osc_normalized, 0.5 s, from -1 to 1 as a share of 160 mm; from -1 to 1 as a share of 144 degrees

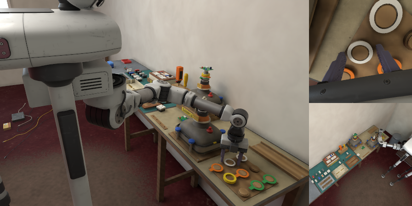R 771 -77 806, -1 -1 -100, 71 -70 0, 61. Base. Camera 92 -627 1470, 41 80 -43, 89 -45 2

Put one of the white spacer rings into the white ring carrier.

[0.001, 0.001, -0.002, 0.000, 0.000, 0.000, 0.32, 0.000, 0.000, 0.000]
